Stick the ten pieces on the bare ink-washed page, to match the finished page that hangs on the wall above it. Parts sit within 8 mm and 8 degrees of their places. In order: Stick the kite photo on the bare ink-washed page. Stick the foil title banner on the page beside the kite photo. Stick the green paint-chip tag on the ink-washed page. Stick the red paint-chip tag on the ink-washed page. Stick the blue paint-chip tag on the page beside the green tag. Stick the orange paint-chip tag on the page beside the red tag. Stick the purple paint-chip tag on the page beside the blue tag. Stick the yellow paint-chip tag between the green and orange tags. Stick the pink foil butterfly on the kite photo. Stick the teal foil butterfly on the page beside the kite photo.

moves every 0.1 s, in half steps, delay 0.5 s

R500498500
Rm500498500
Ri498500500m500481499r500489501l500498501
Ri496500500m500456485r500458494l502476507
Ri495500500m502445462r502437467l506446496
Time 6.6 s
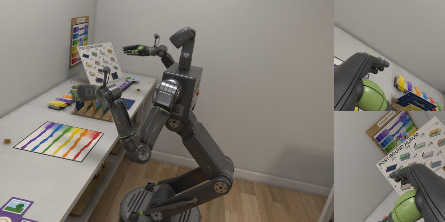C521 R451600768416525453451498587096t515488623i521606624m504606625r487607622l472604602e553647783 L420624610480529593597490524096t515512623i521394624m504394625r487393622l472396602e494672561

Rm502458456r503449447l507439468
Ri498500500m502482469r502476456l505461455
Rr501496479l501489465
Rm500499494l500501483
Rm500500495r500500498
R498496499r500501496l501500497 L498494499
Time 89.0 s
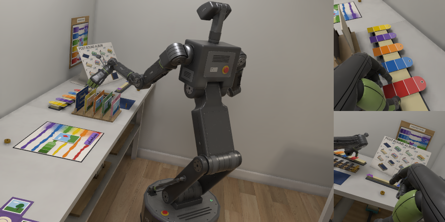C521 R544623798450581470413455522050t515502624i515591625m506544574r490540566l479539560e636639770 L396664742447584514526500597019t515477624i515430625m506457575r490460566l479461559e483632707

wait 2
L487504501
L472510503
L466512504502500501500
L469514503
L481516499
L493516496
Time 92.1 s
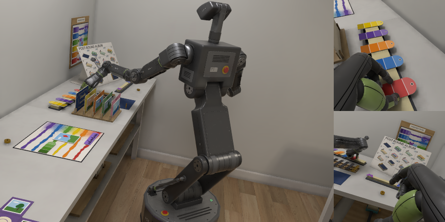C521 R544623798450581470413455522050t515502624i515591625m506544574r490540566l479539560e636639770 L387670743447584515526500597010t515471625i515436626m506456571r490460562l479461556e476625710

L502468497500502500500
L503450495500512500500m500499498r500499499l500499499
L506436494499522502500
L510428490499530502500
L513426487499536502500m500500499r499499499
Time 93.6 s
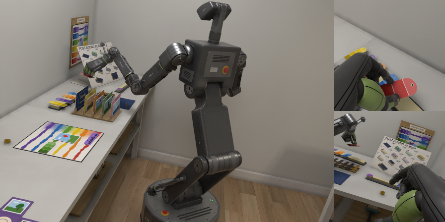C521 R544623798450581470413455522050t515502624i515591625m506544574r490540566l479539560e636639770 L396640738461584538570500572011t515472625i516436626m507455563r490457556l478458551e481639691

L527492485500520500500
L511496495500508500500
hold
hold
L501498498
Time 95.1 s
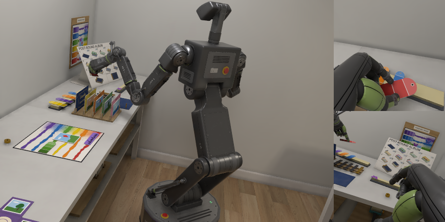C521 R539623787451581468413455519050t515502624i515591625m506544574r490540566l479539560e631639759 L406633716476584549590501543011t515471625i516436626m507455563r490457556l478458551e483644661

B446543529
B445544530
B445544530
B445543530
L502498501 B447543529
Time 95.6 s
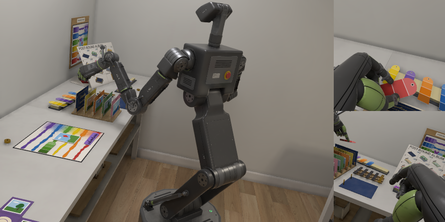C521 R528623757454581465411455512050t515502624i515591625m506544574r490540566l479539560e622639739 L401633676472584547587501550011t515471625i516436626m507455563r490457556l478458551e482644630

B450541528
B454537525
B458533523
B463530520
B469525517
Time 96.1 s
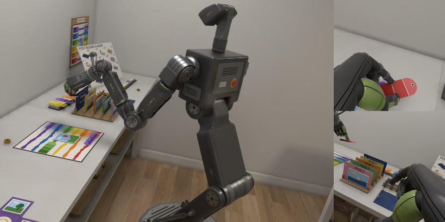C521 R516623709459582459411455501050t515502624i515591625m506544574r490540566l479539560e611639700 L400634613467584544580500560011t515471625i516436626m507455563r490457556l478458551e486644574

B476520514
B482515510
B489510506
hold
hold
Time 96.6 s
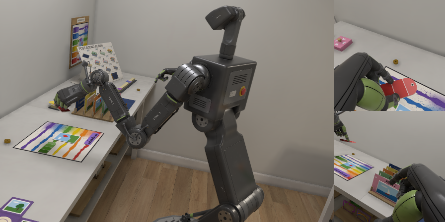C521 R511623677462582456411455494050t515502624i515591625m506544574r490540566l479539560e607639679 L403634572463584541575500566011t515471625i516436626m507455563r490457556l478458551e492644544

hold
L523502499500514500500 B500500500
L544504491500530500500
L553510490500536500500
L551518493500536500500
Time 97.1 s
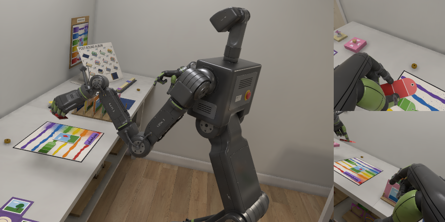C521 R510622664463582455411455491050t515502624i515591625m506544574r490540566l479539560e606639669 L406633555462583540573500569011t515471625i516436626m507455563r490457556l478458551e495644531

L543528498500536500500
L539536500500536500500
L536544497500536500500
L534550496500536500500
L529558496502536501500
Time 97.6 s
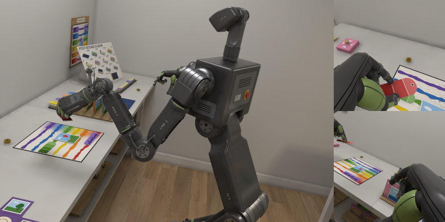C521 R510623664463581455411455491050t515502624i515591625m506544574r490540566l479539560e606639669 L414636555471584546585500553011t515471625i516436626m507455563r490457556l478458551e503647523

L524566497502536501500
L519576496500536500500
L514580497500534500500
L508572498500528500500i501510497
L506556499500522500500t501489497i501511496
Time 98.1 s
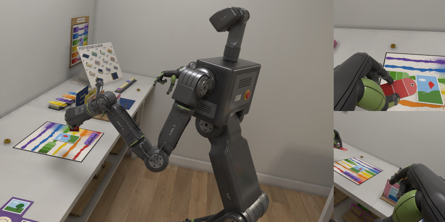C521 R510623665464581455411455491050t515502624i515591625m506544574r490540566l479539560e606639669 L425648555488584553598500521011t515471625i516436626m507455563r490457556l478458551e516649512

L503532499499512502500t501487497i501513496
Lt501489497i501511497r500499499
L503498499500500500500t501492498i501509498
hold
hold
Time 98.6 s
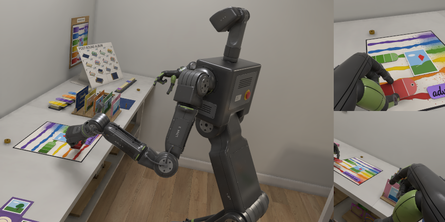C521 R510623665464581455411455491050t515502624i515591625m506544574r490540566l479539560e606639669 L429666554504584555600500494011t515471625i516436626m507455563r490457556l478458551e521648505

L498512499500502500500r500500501
L498524499500504500500
L499526497
L501522498
L503518499
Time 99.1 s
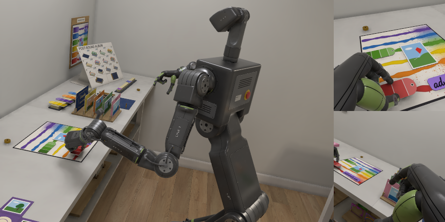C521 R510623665464581455411455491050t515502624i515591625m506544574r490540566l479539560e606639669 L429671554507584554599500488011t515472625i515436626m507455563r490457556l478458551e521648504

L503514499
L503510499t500490497i501509497
Lt500489497i501511497
Lt500487497i501513496r500500499
Lt501485496i502514495
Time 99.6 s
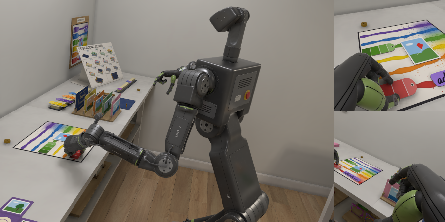C521 R510623665464581455411455491050t515502624i515591625m506544574r490540566l479539560e606639669 L429677554508584554599500486011t515472625i515436626m507455563r490457557l478458551e521648505

Lt501484496i502515495
L503506499t500489497i501510497m500500502r500501502l500501501
L503504502t499498499i500500499m500503504r500503504l501502505
Lt499504500i499494500m500501506r500502508l501503506
L503502499t499505500i499493500m500500505r500501505l501502506
L503492499t499506500i499492500m500500504l500501504
L502480501499500502500t499506500m500500502r500500502
L492480502501500506500t499503500i500499500m500500502r500500502l500500502
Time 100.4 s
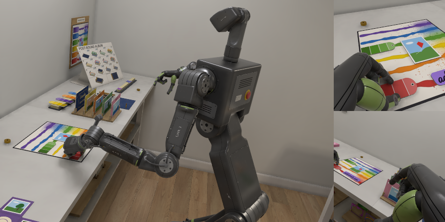C521 R510623665463581455411455491050t515502624i515591625m506544574r490540566l479539560e606639669 L429677554508584554599500486011t516472624i516436626m507456564r490458557l478459551e521648505

L483488503502500508500t500500501i500501500m500500502r500500502
L483498503t500499500r500500502
L487506501501500503500m499500502
L494512498
L500514500m500499502
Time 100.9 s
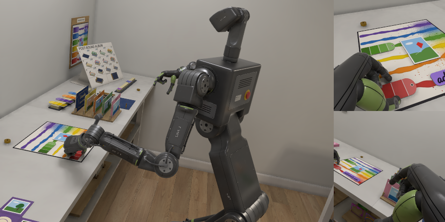C521 R510623665464581455411455491050t515502624i515591625m506544574r490540566l479539560e606639669 L429675554508584554599500486020t515477624i515428625m507457571r490459563l478461559e521648505

L503510499m500499501
hold
hold
Lt497501501
L502504504
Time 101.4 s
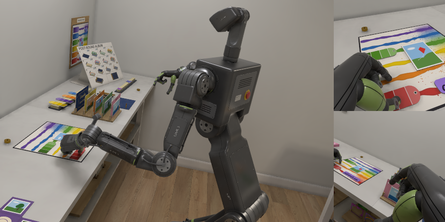C521 R510623665464581455411455491050t515502624i515591625m506544574r490540566l479539560e606639669 L425676554504583555599504486019t516477624i515429625m506457573r490459566l478461560e519648506

L502492504498500496500t496500501
L502476504498498492500
L501450503501490496500t498501500
L500430500501480498500t501500499
L500416500500472500500
L496410502500466500500t501500500
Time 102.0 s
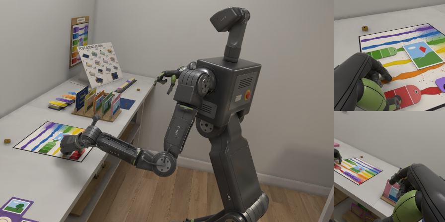C521 R510623664463581455411455491050t515502624i515591625m506544574r490540566l479539560e606639669 L425676554505584555599504486019t516476624i515429625m506456574r490459566l478461560e518648506

L489414502500464500500
L485420504500464500500
L482430505500464500500
L479438505501464498500
L475448505501466498500
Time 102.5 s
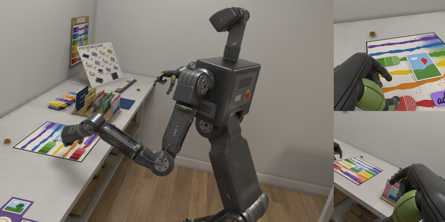C521 R510623665464581455411455491050t515502624i515591625m506544574r490540566l479539560e606639669 L424663555500584555600500499019t514477624i515429625m506456574r490459566l478461560e517648507

L474456506500466500500
L469464506500464500500
L467472506500464500500
L466480508500464500500
L467486506500466500500
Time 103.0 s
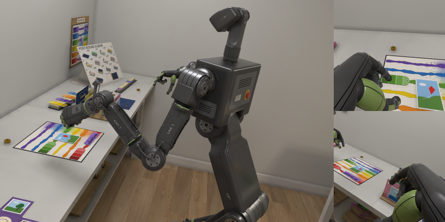C521 R510623665464581455411455491050t515502624i515591625m506544574r490540566l479539560e606639669 L419643556482584552594500533019t514477625i515429625m506456574r490459566l478461560e508648516

L478492504500480500500
hold
hold
L504498498500500500500
hold
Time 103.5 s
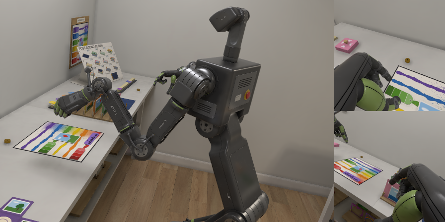C521 R510623665464581455411455491050t515502624i515591625m506544574r490540566l479539560e606639669 L408634558465583542577500564019t514477625i515429625m506456574r490459566l478461560e495645530

B504497498
B511491493
B519484488
B526478483
B533473478
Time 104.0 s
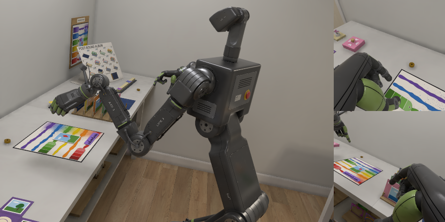C521 R510623665464581455411455491050t515502624i515591625m506544574r490540566l479539560e606639669 L406633558462584540573500569019t514477625i515429625m506456574r490459566l478461560e495644531

B540467474
B545463471
B548459469
B550457467
B551456466
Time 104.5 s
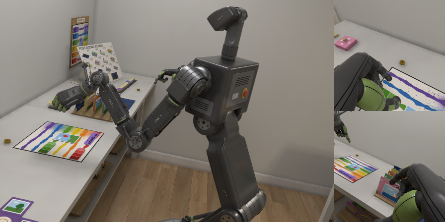C521 R512623678462582457411455495050t515502624i515591625m506544574r490540566l479539560e608639681 L404633576464584542575500566019t514477625i515429625m506456574r490459566l478461560e490644550

B553455465
B552455465
B550457467
B547460469
B543464471
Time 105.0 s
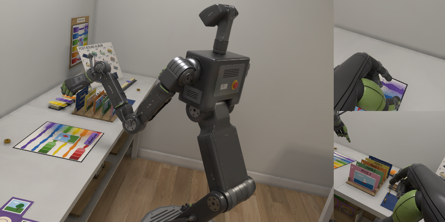C521 R519623718457581461411455505050t515502624i515591625m506544574r490540566l479539560e615639711 L399634628469584545582500557019t514477625i515429625m506456574r490459566l478461560e482644593

B538468475
B533473479
B526479484
B518485488
B510491493
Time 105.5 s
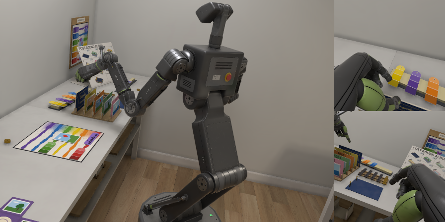C521 R532623759453581466412455516050t515502624i515591625m506544574r490540566l479539560e626639739 L403633685475584548589500546019t515477625i515429625m506456574r490459566l478461560e480644638

hold
hold
hold
hold
hold
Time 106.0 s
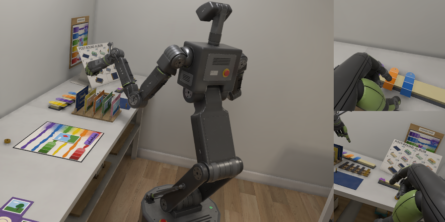C521 R541623779450581469413455522050t515502624i515591625m506544574r490540566l479539560e632639751 L407633714478584550591500540019t515477625i515429625m506456574r490459566l478461560e481644658

hold
hold
hold
hold
hold
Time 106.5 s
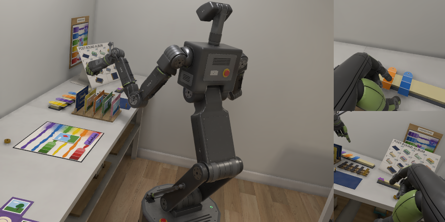C521 R541623779450581470413455522050t515502624i515591625m506544574r490540566l479539560e633639752 L407633714478584550592500540019t514477625i515429625m506456574r490459566l478461560e481644660

L486502510500486500500
L470504519500470500500
L467510521500464500500
L469514520500464500500
L473520518500464500500
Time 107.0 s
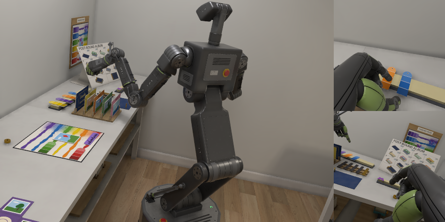C521 R541623780450581470413455522050t515502624i515591625m506544574r490540566l479539560e633639752 L407633715478584550592500540019t514477625i515429625m506456574r490459566l478461560e481644660

L474526516500464500500
L477534516500464500500
L478540514500462500500
L481546514500464500500
L485550512500464500500
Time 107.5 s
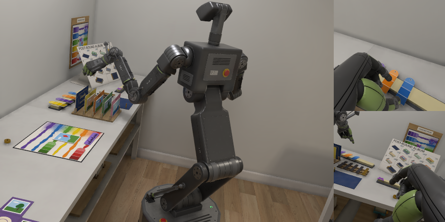C521 R541623780450581470413455522050t515502624i515591625m506544574r490540566l479539560e633639752 L400636719467584544580500560019t515477625i515429625m506456574r490459566l478461560e480641670

L488558511500464500500
L490562508500464500500
L494560506500468500500
L498554503500472500500
L500532500
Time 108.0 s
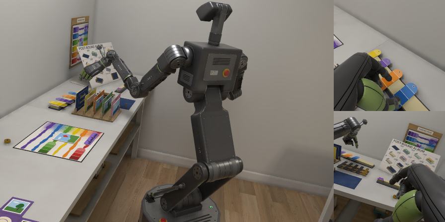C521 R541623780450581470413455522050t515502624i515591625m506544574r490540566l479539560e633639752 L393646723454584530555500583019t515477625i515429625m506456574r490459566l478461560e480636681

hold
hold
L501496498501498498500
L501498498
hold
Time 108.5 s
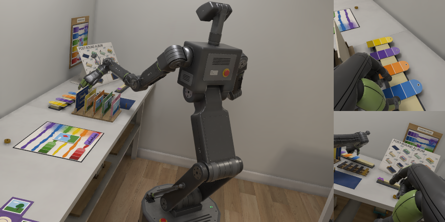C521 R541623780450581470413455522050t515502624i515591625m506544574r490540566l479539560e633639752 L390662725447584515528501596019t515477625i515429625m506456574r490459566l478461560e479629691

hold
hold
L490506500502502501500
L476514503
L471516504
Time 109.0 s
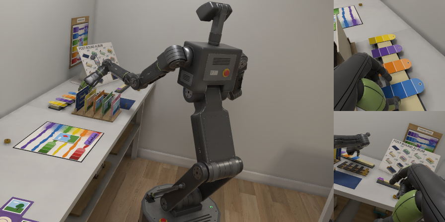C521 R541623780450581470413455522050t515502624i515591625m506544574r490540566l479539560e633639752 L390663725447584514525500597019t515477625i515429625m506456574r490459566l478461560e478628692

L473518504
L484520502503502499500
L495518497
L500516493
L500512493
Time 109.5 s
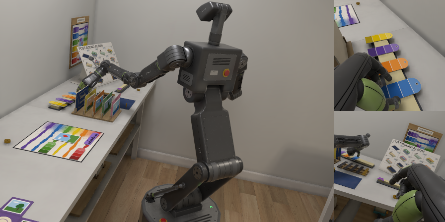C521 R541623780450581470413455522050t515502624i515591625m506544574r490540566l479539560e633639752 L386665726447584514526500597019t515477625i515429625m506456574r490459566l478461560e476626692

hold
L501506498500500500500
hold
hold
L503500499t500494500i499503501
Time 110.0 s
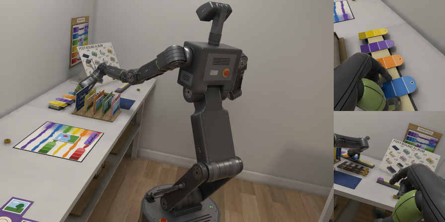C521 R541623780450581470413455522050t515502624i515591625m506544574r490540566l479539560e633639752 L383671725447583516527499596019t515477625i515430625m506456574r490459566l478461560e473622693

L503496499i500503501
L503496499i500504500
Lt500495500i500507500
Lt500496500
Lt500496500i500501500
Lt500497499i500506498
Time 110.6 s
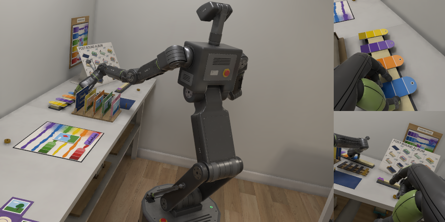C521 R541623780450581470413455522050t515502624i515591625m506544574r490540566l479539560e633639752 L383670726447583515526499596016t515474625i515431626m506456574r490459566l478461560e473621693

L503498499t501491497i502512496m500500498r500500498l501500498
L503498499t501485495i502519494m500500497r500500497
Lt502482494i503521493m500500497l501499497
Lm500500497r500500497
Lt502482494m500500497r500500497l501500497
Lm500500497l500500498
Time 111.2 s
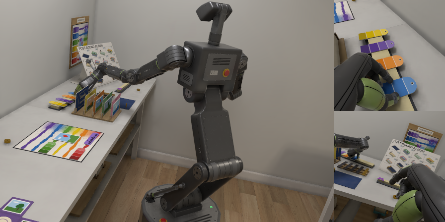C521 R541623780450581470413455522050t515502624i515591625m506544574r490540566l479539560e633639752 L383670726447583516527499596009t515469625i515434626m506456574r490459566l479461560e473622693

L504492501m500500497r500500497l500500498
L504486501m500500497l500500498
L501474498t502484495i503518495m500500497r500499497l500499498
L501464496500502500500t501490497i502513497m500500497r500499497l500499498
L500446493499512502500t500491497i501511497m500500497l500499498
L502432489499524502500m500499498r500499498
